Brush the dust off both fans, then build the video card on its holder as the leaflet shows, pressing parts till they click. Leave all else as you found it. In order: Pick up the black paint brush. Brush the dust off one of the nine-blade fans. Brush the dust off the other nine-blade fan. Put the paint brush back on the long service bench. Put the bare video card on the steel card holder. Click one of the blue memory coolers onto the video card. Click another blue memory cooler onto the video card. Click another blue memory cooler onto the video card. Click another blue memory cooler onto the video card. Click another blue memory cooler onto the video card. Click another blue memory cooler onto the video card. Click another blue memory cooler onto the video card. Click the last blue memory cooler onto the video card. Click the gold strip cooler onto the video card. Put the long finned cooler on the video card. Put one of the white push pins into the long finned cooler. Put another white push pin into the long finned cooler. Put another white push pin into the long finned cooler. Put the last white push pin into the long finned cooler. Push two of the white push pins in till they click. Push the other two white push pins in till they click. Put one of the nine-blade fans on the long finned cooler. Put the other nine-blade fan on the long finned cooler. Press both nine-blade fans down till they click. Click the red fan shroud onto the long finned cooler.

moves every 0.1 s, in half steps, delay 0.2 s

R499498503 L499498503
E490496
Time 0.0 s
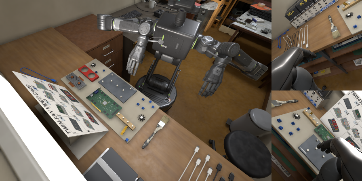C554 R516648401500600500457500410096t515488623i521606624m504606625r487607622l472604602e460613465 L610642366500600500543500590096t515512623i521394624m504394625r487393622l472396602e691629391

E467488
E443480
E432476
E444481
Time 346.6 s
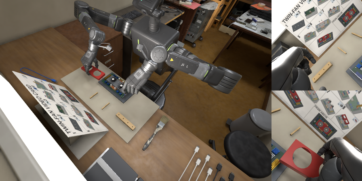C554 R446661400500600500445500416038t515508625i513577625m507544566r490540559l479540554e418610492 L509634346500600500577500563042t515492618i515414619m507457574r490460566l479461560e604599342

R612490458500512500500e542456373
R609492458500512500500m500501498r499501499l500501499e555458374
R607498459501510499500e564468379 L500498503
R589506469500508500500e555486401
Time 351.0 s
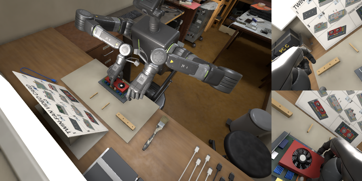C554 R483669385502600496433499426038t513507624i516576625m507545562r490543556l478542551e433603445 L512637342500600500566500575042t515492618i515414619m507457574r490460566l479461560e604600342

R501496504t500499500i500502500
R501494504t500499500i500502500
R501492504t500499500i500502500
R500492503t501495500i500510500m500499504r500498504l501498502
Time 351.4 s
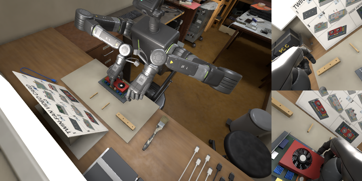C554 R483669385502600498433500425042t513504624i515578625m507545562r490543556l478542551e434602445 L511637342500600500566500575042t515492618i515414619m507457574r490460566l479461560e605600342

R500492503t501497500i500510500m500499506r500499504l501497503
R500488503t501500500r500498507l500498505
R500482503m500500506
R499474501t501503500m500500506r500500504l500500503
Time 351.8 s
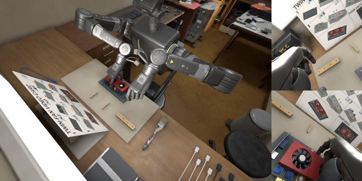C554 R484668385502600497433499425049t514501624i515587625m507544566r490541559l479540553e434601446 L512637342500600500566500575042t515492618i515414619m507457574r490460566l479461560e605599342

R500468503t501500501i500502500r500500502
R498450504t501495501i500506500r500500502l501500502
R494432508500496500500t500495500m500500501
R477420525501486501500i500504500r500500502l501500502
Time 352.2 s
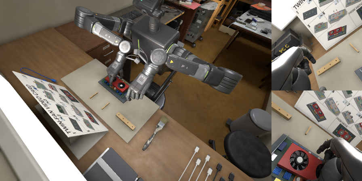C554 R483664385502600497433499425049t515503624i515589625m507544572r490541564l478539557e434599447 L512637342500600500566500575042t515492618i515414619m507457574r490460566l479461560e605599342

R455420545503474503500e463478598
R437438565503464503500t500499500l500500501
R430460571501458501500r500499500
R440486559501464501500
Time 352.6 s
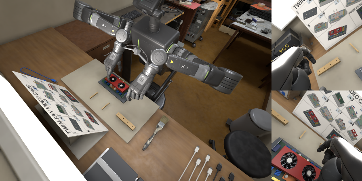C554 R481651388501600498438499421056t515498624i515595625m506544574r490541566l479539559e430594458 L512637342500600500566500575042t515492618i515414619m507457574r490460566l479461560e605599342

R459504541501476501500
R481508521501488501500
hold
hold
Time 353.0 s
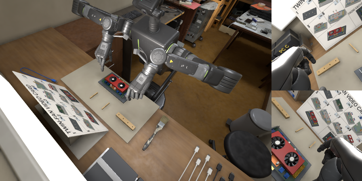C554 R467645401500600499461499408057t515497624i515596625m507544574r490540566l479539559e421601481 L511637342500600500566500575042t515492618i515414619m507457574r490460566l479461560e605599342

hold
hold
hold
hold
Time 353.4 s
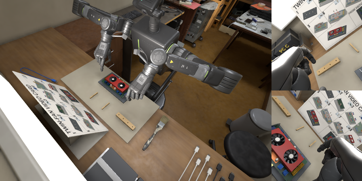C554 R467645402500600500463500407057t515497624i515596625m507544574r490540566l479539559e421602483 L511637342500600500566500575042t515492618i515414619m507457574r490460566l479461560e605599342

hold
hold
hold
hold
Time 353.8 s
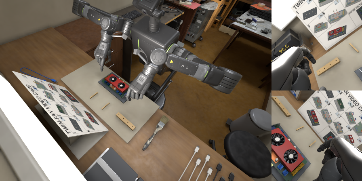C554 R467645402500600500463500407057t515497624i515596625m507544574r490540566l479539559e421602482 L511637342500600500566500575042t515492618i515414619m507457574r490460566l479461560e605599342

hold
hold
hold
hold
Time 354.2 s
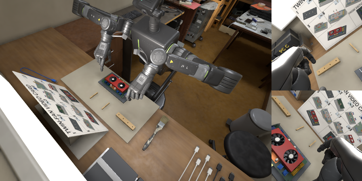C554 R467645402500600500463500407057t515497624i515596625m507544574r490540566l479539559e421602482 L511637342500600500566500575042t515492618i515414619m507457574r490460566l479461560e605599342

done
